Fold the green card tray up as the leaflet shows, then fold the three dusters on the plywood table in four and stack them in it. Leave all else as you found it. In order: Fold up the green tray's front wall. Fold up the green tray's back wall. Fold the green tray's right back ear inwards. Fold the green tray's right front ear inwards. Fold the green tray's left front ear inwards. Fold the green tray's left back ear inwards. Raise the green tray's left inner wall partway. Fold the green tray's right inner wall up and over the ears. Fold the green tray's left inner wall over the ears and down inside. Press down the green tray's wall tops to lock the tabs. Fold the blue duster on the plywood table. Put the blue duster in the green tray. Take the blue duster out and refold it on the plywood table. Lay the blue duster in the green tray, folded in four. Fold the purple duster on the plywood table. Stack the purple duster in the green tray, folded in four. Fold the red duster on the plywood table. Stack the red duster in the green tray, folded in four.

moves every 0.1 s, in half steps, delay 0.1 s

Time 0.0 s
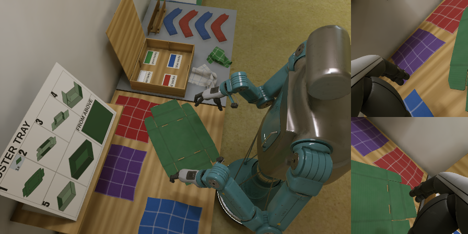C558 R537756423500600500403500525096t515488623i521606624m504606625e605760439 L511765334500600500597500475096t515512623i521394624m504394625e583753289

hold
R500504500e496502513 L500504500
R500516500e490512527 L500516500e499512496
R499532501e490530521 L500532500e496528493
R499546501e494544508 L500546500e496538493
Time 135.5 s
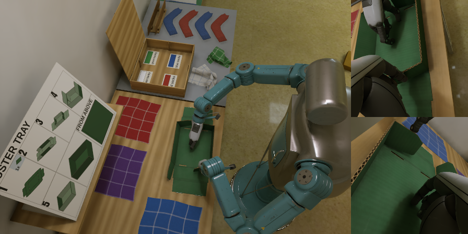C558 R524810403500600500459500409039t516510614i515583615m506544575e587752470 L536793350516593468540464416071t515512623i515395624m506456575e567765286

Rt498502501 L506500542
L509502540
L513506535e492500520
L516508530e490492510
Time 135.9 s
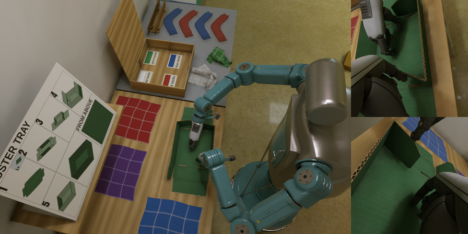C558 R524810403500600500459500409039t515510614i515583615m506544575e587752470 L537792358516593468540464416071t515512623i515395624m506456575e564767294

R500514500 L517506523
L517506520
Ri500502501 L514506514
Rt498502501 L511506508
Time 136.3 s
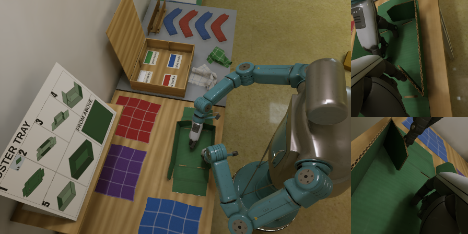C558 R524810403500600500458500409039t515510614i515583615m506544575e587752470 L541794364515593468540464416072t515512623i515394623m506456575e563767296

L507504504
L503502503
L500502503i501501500
Li501502500
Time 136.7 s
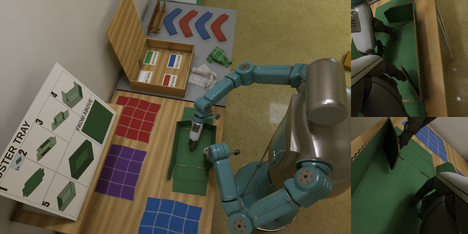C558 R524810403500600500458500409039t515510614i515583615m506544575e587752470 L542794365515593468540464416072t515512623i515394623m506456575e563767297

Li501503500
Li500503501
Ri500503501 Li500504502
Li500506502
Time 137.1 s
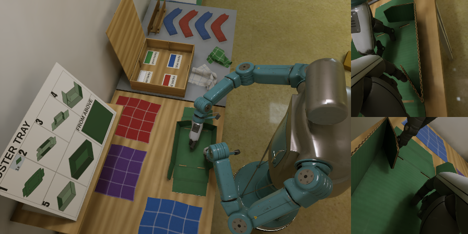C558 R524810403500600500458500409039t515510614i515583615m506544575e587752470 L543794365515593468540464416070t515512623i516397623m506456575e563767297

Li501507502
L497502500i501506501
hold
Rt497502501i499503500 Li500503501
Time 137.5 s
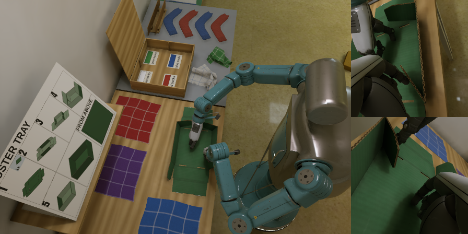C558 R524810403500600500458500409039t515510614i515583615m506544575e587752470 L542794365515593468540464416067t515512623i516403626m506456575e563767297

Li500504501
Li500503501
Li500501500
Li500499500
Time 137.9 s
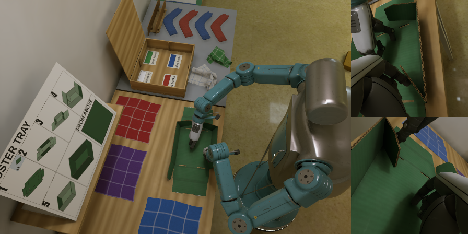C558 R524810403500600500458500409039t515510614i515584615m506544575e587752470 L542794365515593468540464416065t515512623i516407627m506456575e563767297

hold
Rt498503501i500502501 Li500498500
hold
Li500498499
Li500498499
Ri501502500 Li500497499
Li500498500
hold
Ri500501500
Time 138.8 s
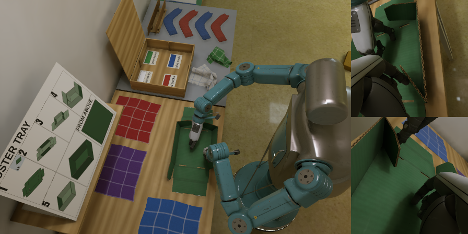C558 R524810403500600500458500409039t515510614i515585615m506544575e587752470 L542794365515593468540464416067t515512623i515403626m506456575e563767297

Rt498503500
Ri500500501
Li501499499
Ri500499501
hold
Li500499500
Rt499502501
Li500501501
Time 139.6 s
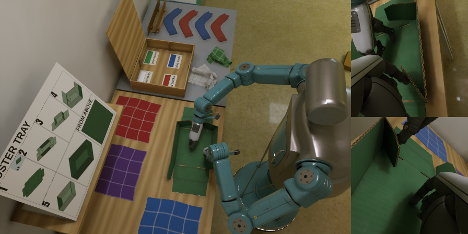C558 R524810403500600500458500409039t514511614i515584615m506544575e587752470 L542794365515593468540464416067t515512623i516403625m506456575e563767297

Ri499499500
R500514503 L493500496i500502500
L486496489i500502500
L476494479
Rt500502500 L470494468
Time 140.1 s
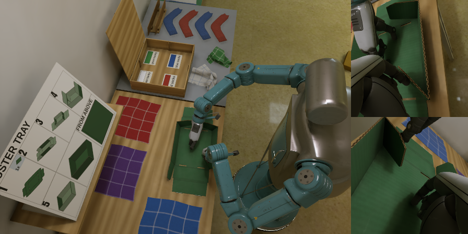C558 R524810403500600500459500409038t514511614i515584615m506544575e587752469 L541794364516593468540464416066t515512623i516405626m506456575e563767296

L472492458i500494499
L479492451i500490498
Rt500501501 L489494449i500491498
L497494449
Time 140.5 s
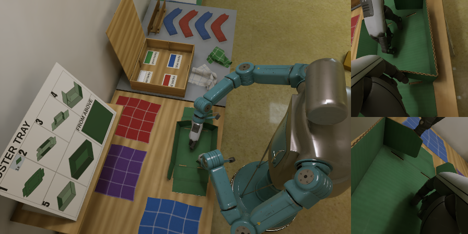C558 R524810403500600500459500409038t514511614i515584615m506544575e587752469 L536792355516593468540464416070t515512623i516398625m506456575e564764290

Ri500499501 L503480452i500498499
Rt501501501 L507462459500496500500i500499500
L491458469500490500500
L462468479499482499500
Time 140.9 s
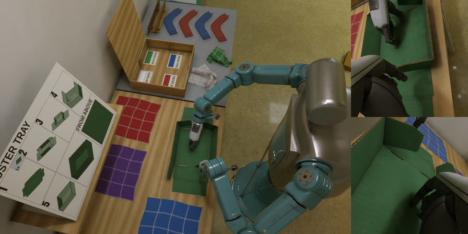C558 R524810402500600500459500409039t515510614i515583615m506544575e587752469 L536788346515594468541465416071t515512623i515395624m506456575e567760281

L431482487499476499500
Ri501499500 L409488497500472500500
L404494506500472500500
L407498514499474501500
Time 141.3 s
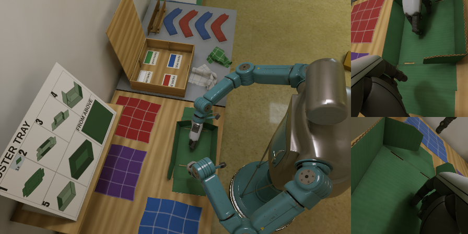C558 R524810403500600500459500409039t515510614i515583615m506544575e587752469 L522782343522593472556464425071t515512623i515395624m506456575e562757284

L411508521499476501500
L411518530497476500500
L418530531497476500500
Ri499499500 L436536527499476501500
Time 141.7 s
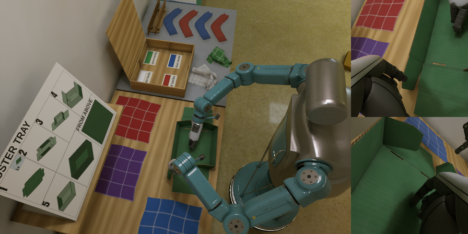C558 R524810403500600500459500409039t515510614i516583615m506544575e587752469 L503784348528593475568463437071t515512623i515395624m506456575e555754296

L460540517499482501500
L484544507
L497548500500498503500
L504550496
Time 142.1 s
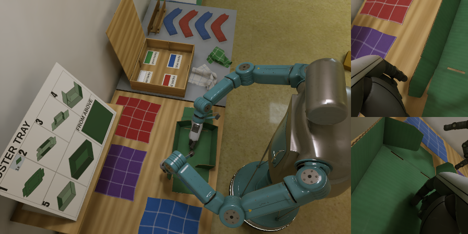C558 R524810403500600500459500409038t515510614i515583615m506544575e587752469 L497793351531592477574462445071t515512623i515395624m506456575e552755304

L504540496
L501522499
L500506500
Ri500500501
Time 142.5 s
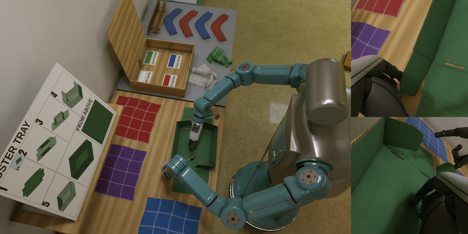C558 R524810403500600500459500409038t515510614i515583615m506544575e587752469 L497799350530593478574463445071t515512623i515395624m506456575e554758302

hold
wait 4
L511498494
L523494489
Ri500501500 L533490487
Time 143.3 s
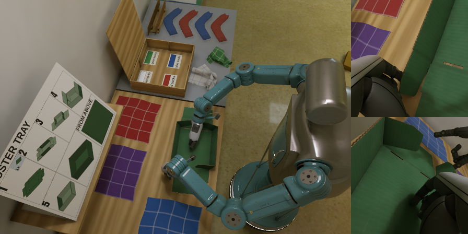C558 R524810403500600500459500409038t515510614i515583615m506544575e587752469 L498799350530593478575463445071t515512623i515395624m506456575e555758301

L535488490
L537490497
L540490503
L540490511
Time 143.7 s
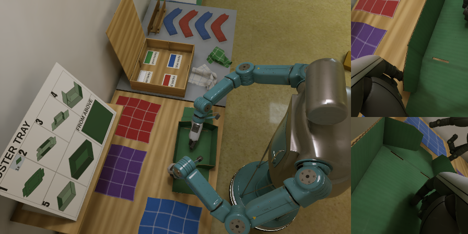C558 R524810403500600500459500409038t515511614i515583615m506544575e587752469 L506796348529593478575463445071t515512623i515394624m506456575e558760296

L537490517
L534490523
Rt500500501i501501500 L531492528
L526494534
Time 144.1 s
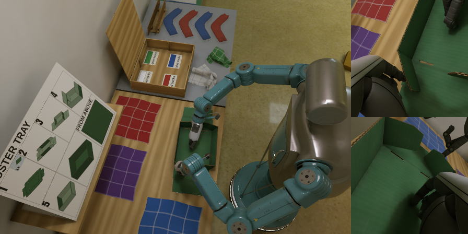C558 R524810403500600500459500409038t515511614i515583615m506544575e587752469 L514794351529593478575463445071t515512623i515394624m506456575e560762294

L520496537
L514496540
L510498541
L504500544
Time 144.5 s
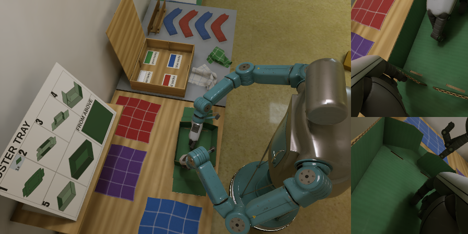C558 R524810403500600500459500409038t515511614i516584615m506544575e587752469 L519793358530593478575463445071t515512623i515395624m506456575e559763298

Ri500500501 L497504542
Ri499500501 L492506537
L487506533i500499499
L486506528
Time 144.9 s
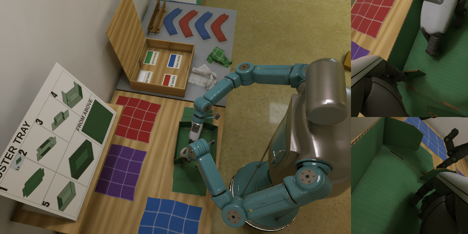C558 R524810403500600500459500409038t515511614i516584615m506544575e587752469 L519793366530593477575463445071t515512623i515395624m506456575e557763306

L486506523
L487504518i501496498
L489504514i501494498
L492504509i501493497
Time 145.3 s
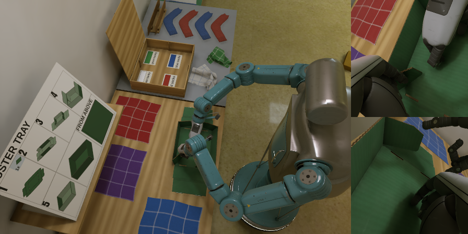C558 R524810403500600500459500409038t515510614i515583615m506544575e587752469 L516794372530593478575463445069t515512623i515399625m506456575e555763311

L493504504i500493497
hold
Li500494497
Rt500501500 L500500500
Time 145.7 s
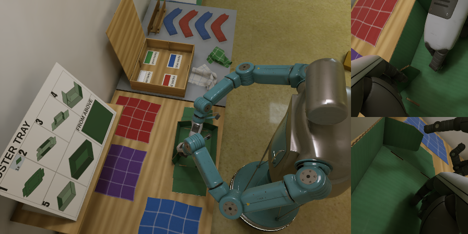C558 R524810403500600500459500409038t515510614i515583615m506544575e587752469 L515795373530593478574463445071t515512623i516396624m506456575e555762312

Ri500501500 Li500493497
hold
hold
hold
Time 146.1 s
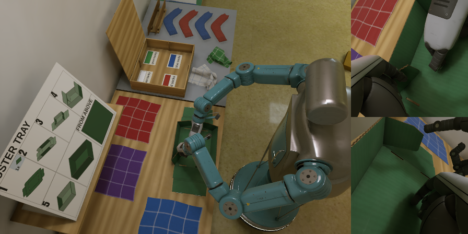C558 R524810403500600500459500409038t515511614i515584615m506544575e587752469 L515794373530593478575463445071t515512623i515394624m506456575e555762312

Ri499500500
hold
hold
Rt500500501
Ri500500501
Li500496498
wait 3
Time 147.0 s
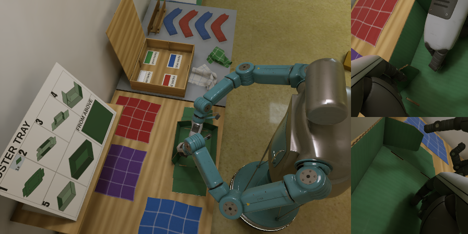C558 R524810403500600500459500409039t515510614i515583615m506544575e587752469 L515794373530593478575463445071t515512623i515394624m506456575e555762312

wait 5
Rt501501500
hold
hold
Ri500500501 Li499495497
hold
Li499494497
Li500494497
Rt500501500 Li500494497
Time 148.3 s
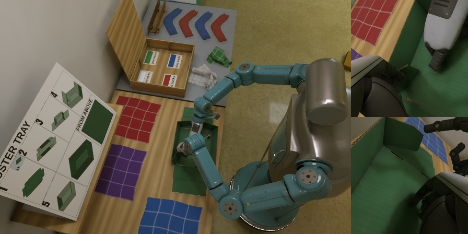C558 R524810403499600500459499409038t515511614i515583615m506544575e587753470 L515794373530593478575463445071t515512623i515394624m506456575e555762312

hold
hold
L503500494i501494497
L510498484i501494497
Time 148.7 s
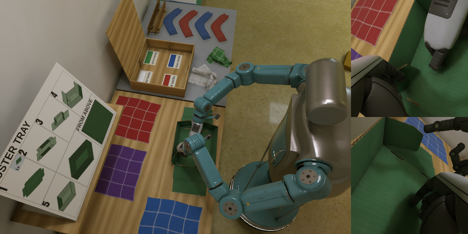C558 R524810403499600499459499409038t515511613i515583615m506544575e587753470 L516794373530593478574463445072t515512623i515393623m506456575e555762312

L517494472i501494497
L518494459
L513494450i500498499
L506494446i499501500
